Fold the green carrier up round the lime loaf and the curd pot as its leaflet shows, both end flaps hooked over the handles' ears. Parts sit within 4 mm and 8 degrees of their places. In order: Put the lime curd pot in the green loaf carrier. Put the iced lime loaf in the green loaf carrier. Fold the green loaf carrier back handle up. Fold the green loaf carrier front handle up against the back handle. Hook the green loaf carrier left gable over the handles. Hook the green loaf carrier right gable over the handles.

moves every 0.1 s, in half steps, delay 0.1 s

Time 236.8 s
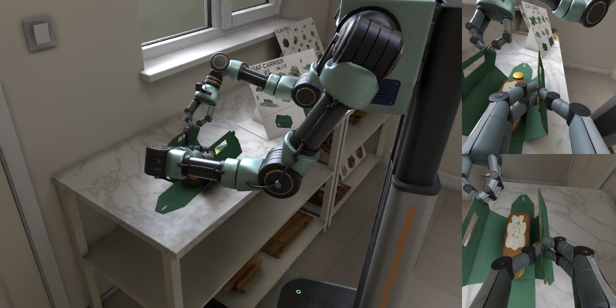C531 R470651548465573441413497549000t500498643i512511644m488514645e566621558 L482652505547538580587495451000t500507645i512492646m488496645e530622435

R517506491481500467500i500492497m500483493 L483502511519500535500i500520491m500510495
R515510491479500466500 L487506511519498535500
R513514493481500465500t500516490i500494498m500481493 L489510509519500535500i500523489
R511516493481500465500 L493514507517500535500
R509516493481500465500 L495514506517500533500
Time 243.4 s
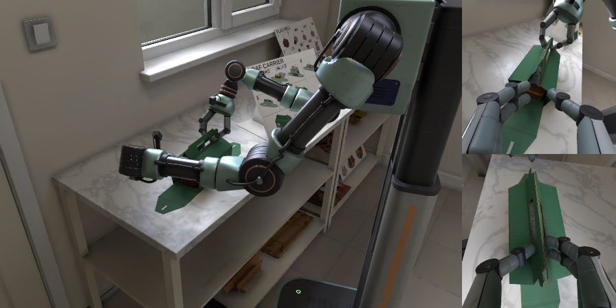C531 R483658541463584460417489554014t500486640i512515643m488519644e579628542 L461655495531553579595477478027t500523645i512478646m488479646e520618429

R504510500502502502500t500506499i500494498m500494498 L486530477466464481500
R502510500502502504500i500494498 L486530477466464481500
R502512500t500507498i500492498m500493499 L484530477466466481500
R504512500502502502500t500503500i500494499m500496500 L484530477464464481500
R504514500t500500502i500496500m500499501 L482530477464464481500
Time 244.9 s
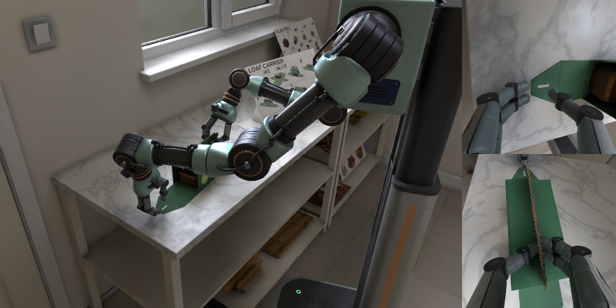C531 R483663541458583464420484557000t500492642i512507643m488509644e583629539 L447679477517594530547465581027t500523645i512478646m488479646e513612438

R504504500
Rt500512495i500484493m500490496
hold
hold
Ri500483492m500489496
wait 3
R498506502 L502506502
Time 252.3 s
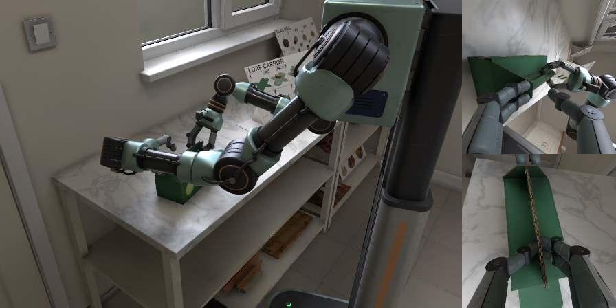C531 R472663526458584464419484557000t500492644i512506644m488508645e571629524 L455650497542549576525413543027t500523645i512478646m488478647e505614427

hold
hold
R500496500t500505498i500489495m500496499
R500494500t500499500i500499500m500499500
R502490500t500499500i500502500m500501500
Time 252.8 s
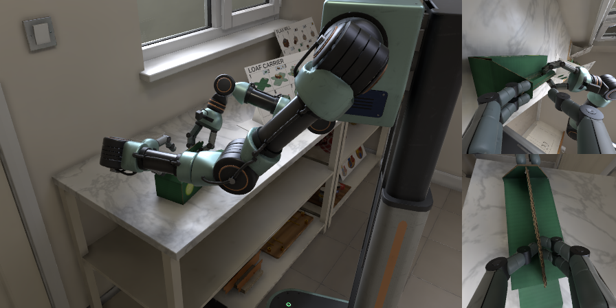C531 R472663526459584464419485557000t500491644i512506644m488509645e571629524 L455650497542549576524413543027t500523645i512479647m488478647e505614427

R506484501t500498500i500503500m500503500 Lm500498500
R513472507t500498500i500504500m500504500
R517464515500502498500t500501499i500499499m500500499
R522460520498506496500t500492500i500508500m500508500 Li500498500
R522460524496512494500t500490501i500510502m500509501
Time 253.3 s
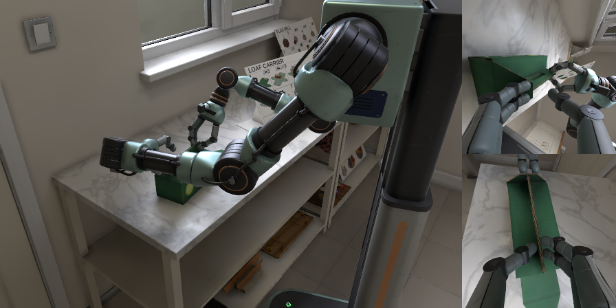C531 R474657528459584464420485558005t500489644i512510644m488512645e572629527 L455650497542549576524413543027t500523645i512479647m488478647e506614427

R525466530493522489500t500490501i500511502m500509501
R523474536491532483500m500505501 L502498500i500498501
R521486538490538479500
R521494540488540479500
R521500540488542477500t500499500 Lm500499500
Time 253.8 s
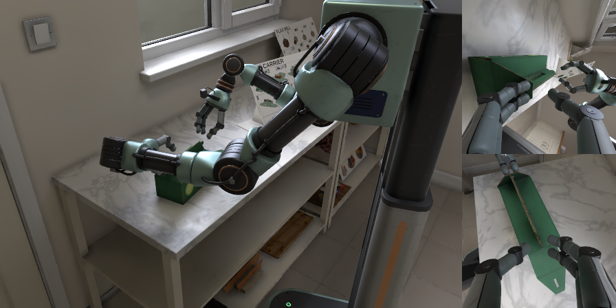C531 R480650538462587469437500578026t500478645i512521646m488521646e574628537 L455650497542549576524413543028t500523645i512478647m488478647e506614427

R522508542488544477500 Li500498500
R521516540488544477500
R521522540486544477500
R521528540486544477500
R521534540488542477500
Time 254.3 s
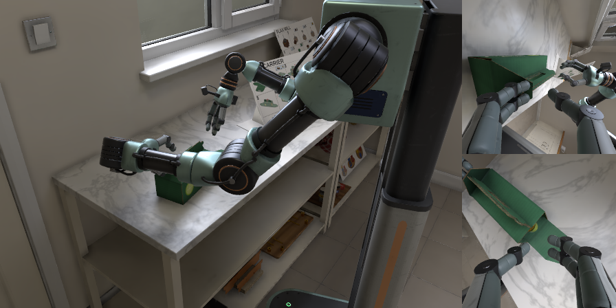C531 R486654549469591472476521595027t500477645i512521646m488521646e578625548 L455650497542549576524413543028t500523645i512478647m488478646e506614427

R521542540488542477500
R521548540488542477500
R522556542488544477500
R521560540488544477500
R519560537490540479500 Lm500500501
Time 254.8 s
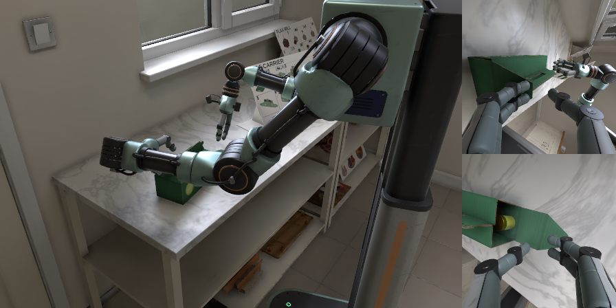C531 R491668561478593472521533592027t500477645i512521646m488521646e580623555 L455650497542549576524413543028t500523645i512477647m488477646e506614427

R517554531492532483500
R512538521495522488500
R507524513497514492500 Li500499500
R504510506
R502502500500502500500 Lm500500499
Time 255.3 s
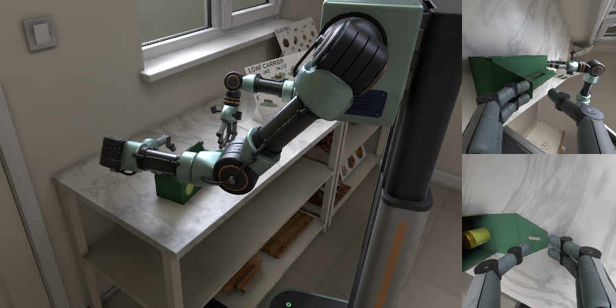C531 R495679567484594470546534582027t500477645i512521646m488521646e579622557 L455650497542550576524413543028t500523645i512477647m488478647e506614427

Li500501500
hold
hold
R500506500
R498512498500498500500
R496508494
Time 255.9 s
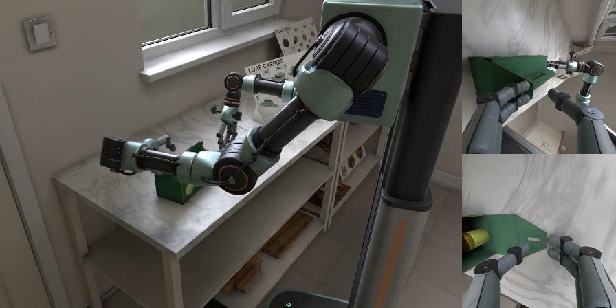C531 R494680567483594470546534582027t500477645i512521646m488521646e579622557 L455650497542549576524413543028t500523645i512478646m488478646e506614427

R495502490
R495498488
R495498486
R497498490
R497496492 Li500501500
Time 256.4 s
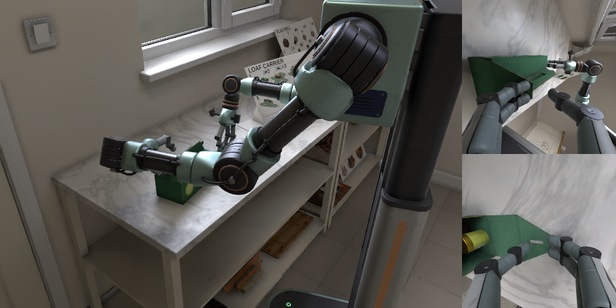C531 R493681566484594470545534582028t500477645i512522646m488522646e577623555 L455650497542549576524413543028t500523645i512478646m488478646e506614427

R497492492i500499500
R499484492502500500500m500498500 Li500501501m500500501
R497476492504500498500i500497500
R497472490504500498500m500496499 Li500501501
R495468484504500498500i500495499m500495499
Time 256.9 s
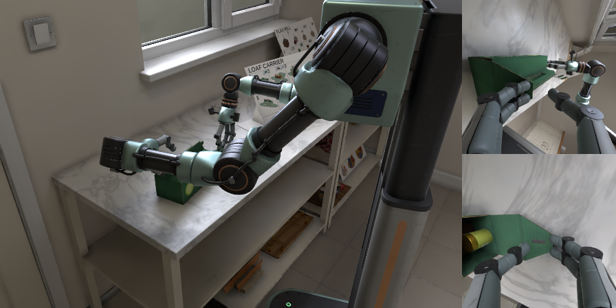C531 R493679565485595472546532583031t500477645i512525647m488525647e577623554 L455650497542550576524413543027t500523645i512478647m488478647e506614427

R490466481504500498500m500494499
R488468475506500497500i500493499m500493499
R488472475506498497500 Li500501500
R490480479i500494498m500493498
R495490488500500500500i500494498
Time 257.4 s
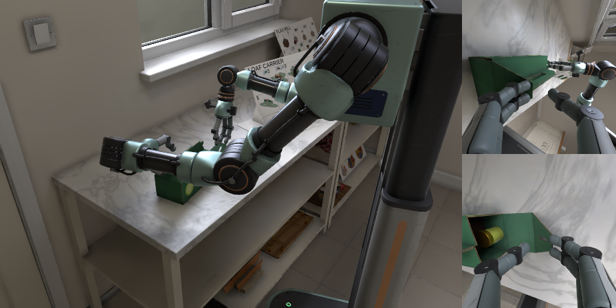C531 R491671561487597477547526585030t500477645i512524647m488524647e573624551 L455650497542550576525413543027t500523645i512478647m488478647e506614427

R507502509494500503500m500495499
R519510531487500507500
R523526540481500512500i500501500m500500501 Li500500499
R521538536477500514500i500503501m500503501
R514540521479500512500i500504501
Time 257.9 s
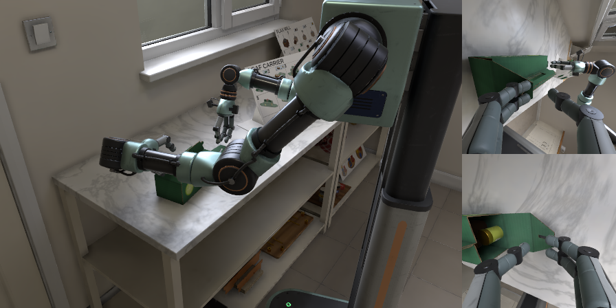C531 R492671564485595472545532583024t500477645i512518645m488518646e578622557 L455650497542549576524413543027t500523645i512479647m488479647e506614427

R506534505483500509500m500503500 Li500499500
R497520488485500509500 Lm500500499
R490504477485500509500
R486490471489500507500
R485480469 Lm500499500
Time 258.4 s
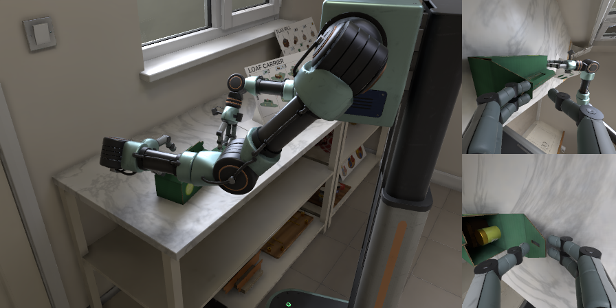C531 R493680565475585454541552575028t500477645i512522646m488522646e580620561 L455650497542549576524413543027t500523645i512479646m488479646e506614427

R487466471496500502500
R488452473494500503500 Li500499501
R488442473492500505500
R485436469491500507500
R483440465485500507500
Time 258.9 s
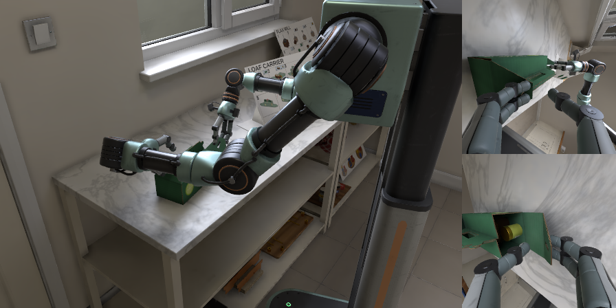C531 R489670557472582450539557572028t500477645i512522646m488522647e580621560 L455650497542549576524413543027t500523645i512478646m488478646e506614427

R478440458481500510500
R476448452477500512500
R474456448475500514500
R476468450477500512500
R476478452479500512500
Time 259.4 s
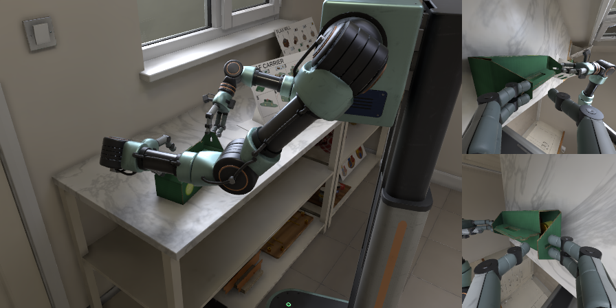C531 R482655546465569436533573560028t500477645i512522646m488522647e578621559 L455650497542549576524413543027t500523645i512478647m488478646e506614427

R481486460481500512500
R485490467485500509500
R490492477489500507500 L504500502
R492494483492500505500 L506500501498498500500
R495494484494500503500 Li500498500
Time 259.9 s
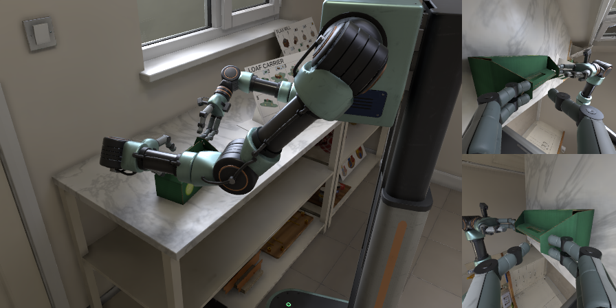C531 R477651536460554426526584548028t500477645i512522646m488522647e576623554 L455650497542549576524413543027t500523645i512479647m488478646e506614427

R495494486494500503500 L506500501
R497494490494500503500
R497496492496500502500 Lm500500501
R499498494 Li500497501
hold
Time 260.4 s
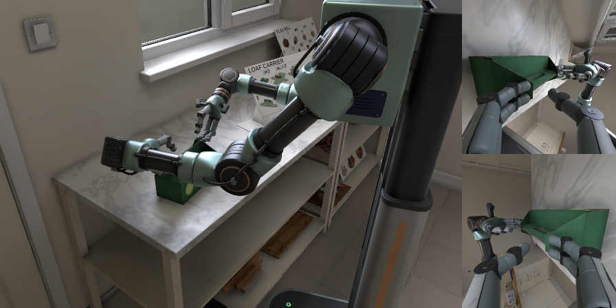C531 R475650533459550424524587544028t500477645i512522646m488522646e575624552 L455650497541550576524414544027t500523645i512479646m488478646e506615427

hold
R509486509502500500500 L497488486500500500500
R516472525t500495500i500505500m500505500 L490474473498500500500t500505500i500493501m500495501
R521462534506500497500t500487500i500513500m500513500 L483462463494500503500t500513500i500487500m500487500
R523458536510500495500t500479500i500521500m500521500 L481456461492500505500t500521500i500481500m500479500
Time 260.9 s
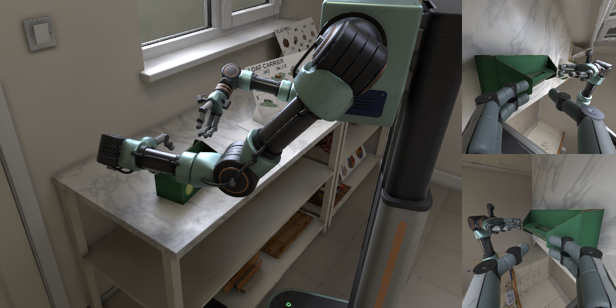C531 R476647535459551424524586544030t500476645i512523646m488523646e576623555 L454648494541551575524414545030t500524645i512476647m488477647e506614425

R523452538511500493500t500475500i500525500m500525500 L481450460491500507500t500525500i500476499m500475499
R523448538513500493500t500474500i500527500m500527500 L480448458489500507500t500525500i500474500m500473500
R523446538513500493500t500473500i500525500m500525500 L480446458487500507500t500527500i500473500m500475500
R523450536513500493500t500478500i500524499m500524499 L481448460487500507500t500522501i500477500m500476500
R514468521508500495500t500485499i500516499m500516499 L488468475490500505500t500516499m500485499
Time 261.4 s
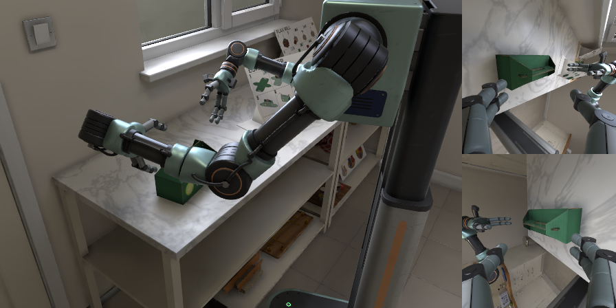C531 R482635546462561431529579554101t500440646i512558647m488558647e581616568 L448635484538561570529421553100t500559646i512441648m488442648e502613421

Rt500494500 Lt500507499i500493499m500492499
Rt500497500i500502500m500502500 Lt500503499
hold
hold
hold
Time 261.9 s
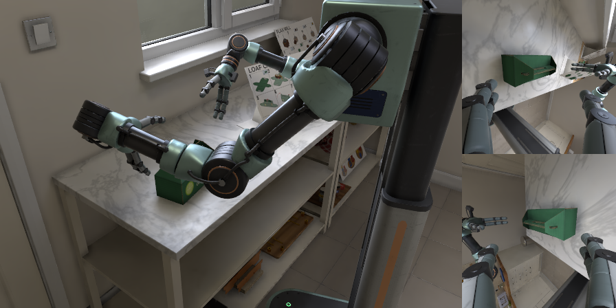C531 R484631549463564433531577556126t500425646i512574646m488574646e581613572 L446631481536565567531424557126t500575645i512426647m488426647e500611420

hold
hold
hold
R502498500
hold
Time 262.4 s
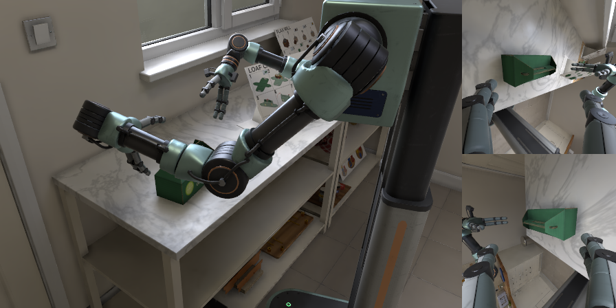C531 R484631549463564433531577556126t500424646i512574646m488574646e581613571 L446631481537565567531424557126t500575645i512426647m488426647e500611420

hold
hold
hold
hold
hold
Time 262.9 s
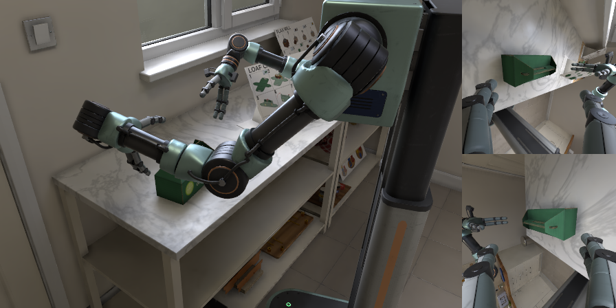C531 R484631549463564433531577556126t500424646i512574646m488574646e581613572 L446631481537565567531424557126t500575645i512426647m488426647e500611420

done
